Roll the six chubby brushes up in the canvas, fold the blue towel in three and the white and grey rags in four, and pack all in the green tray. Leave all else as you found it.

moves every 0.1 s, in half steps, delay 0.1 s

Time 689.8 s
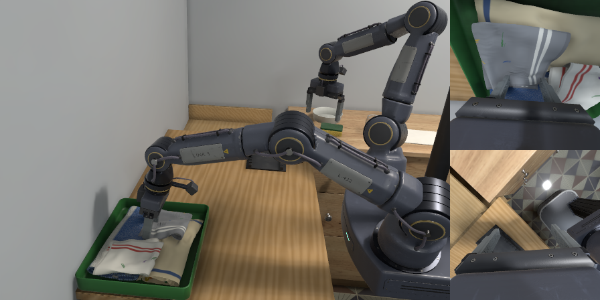C527 R593635601500600500573500431110e645541553 L453665472481598503485500401064e537586449

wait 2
L504498499
L504492499
L504480501
L504470501
L506458498
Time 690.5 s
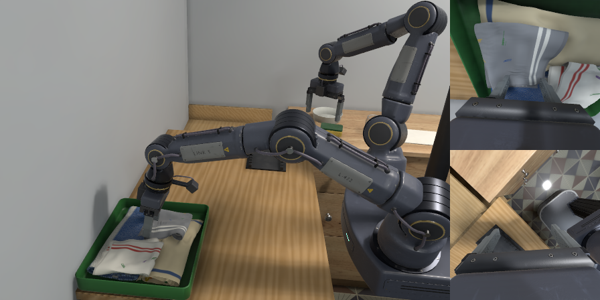C527 R593635601500600500573500431110e645541553 L453663472481598503485500401064e537585449

L511454493
L522450488
L530446481501500498500
L541440474501500496500
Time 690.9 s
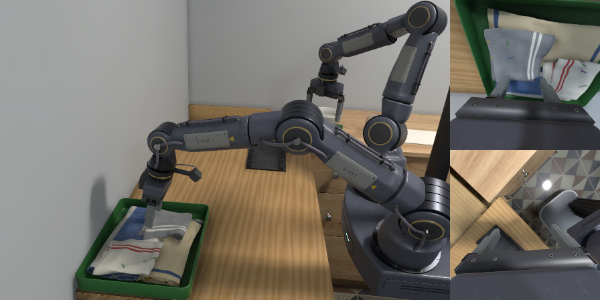C527 R593635601500600500573500431110e645541553 L456654470481598503485500401064e540579448

L550442470
L553442467499500496500
L553444467499500496500
L548450470499500496500
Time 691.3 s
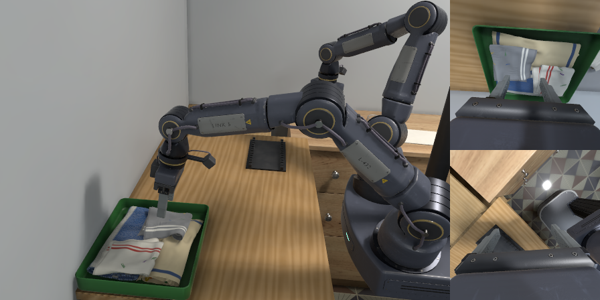C527 R593635601500600500573500431110e645541553 L466641464484599503485500401064e548567442

L543456474499500496500
L530470480
L519482487
L509492494
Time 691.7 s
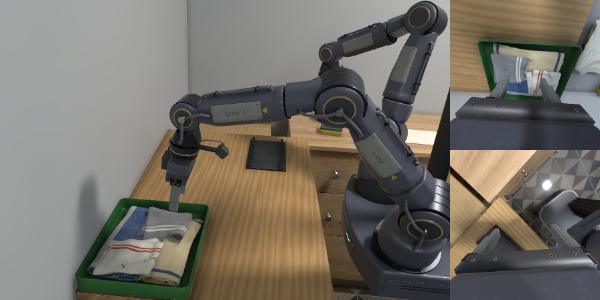C527 R593635601500600500573500431110e645541553 L473634459486599502485500401064e556559437

L504496499
hold
L502498499
L504498499500500500540
L509496495499500498540
L521496492499500498540
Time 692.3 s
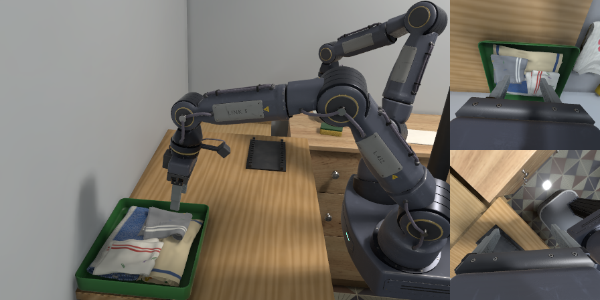C527 R593635601500600500573500431110e645541553 L474633459486599502485500401064e556558437

L539494490501500498540
L556490485501500496536
L573488478498500494500
L582488476498500494500
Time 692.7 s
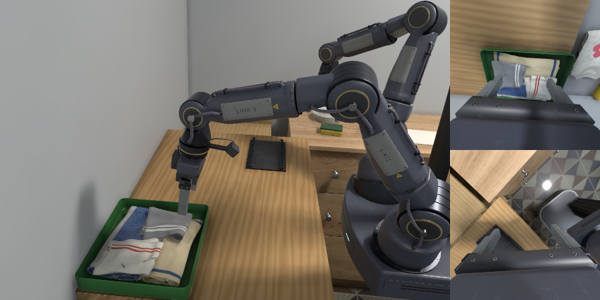C527 R593635601500600500573500431110e645541553 L483632456489599502485500401109e564552433

L587486476500500494500
L589486476500500494500
L590486473498500492500
L591486475498500492500
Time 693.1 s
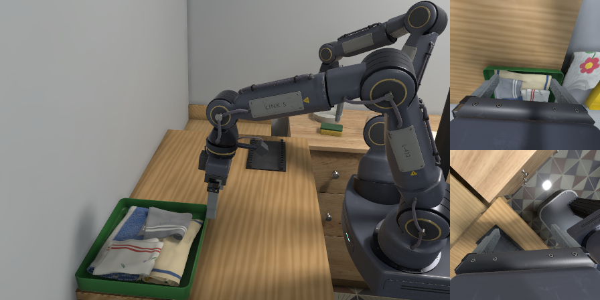C527 R593635601500600500573500431110e645541553 L498630452492600502485500401110e574547428

L587486476500500492500
L587488476500500492500
L579488477
L565490480498500494500
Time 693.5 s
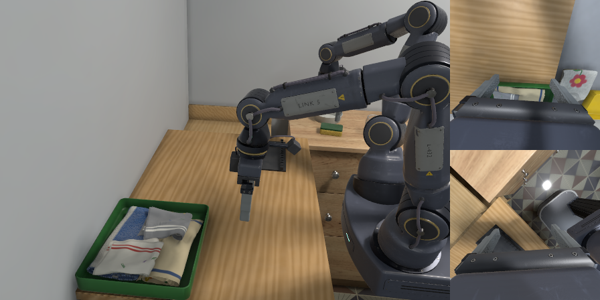C527 R593635601500600500573500431110e644541554 L519627446498600501485500401110e590542418

L546492487
L529496494
L514498496
hold
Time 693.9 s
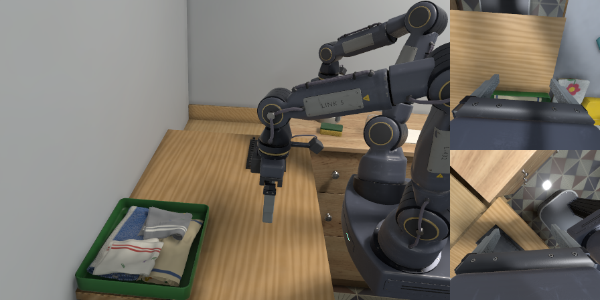C527 R593635601500600500573500431110e644541554 L527626444499600500485500401110e596541415

hold
L502498499
hold
hold
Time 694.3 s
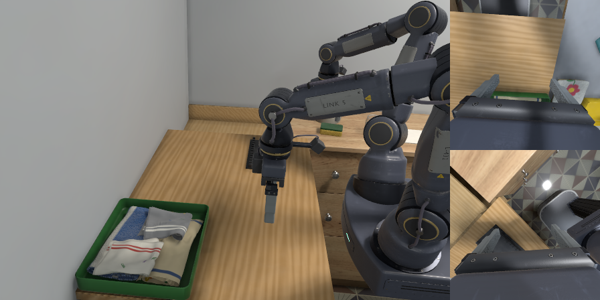C527 R593635601500600500573500431110e644541553 L527626444500600500485500401110e596541415

hold
hold
hold
hold
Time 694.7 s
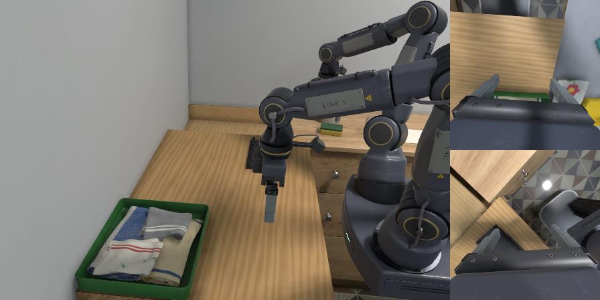C527 R593635601500600500573500431110e644541553 L527626444500600500485500401110e596541415

done
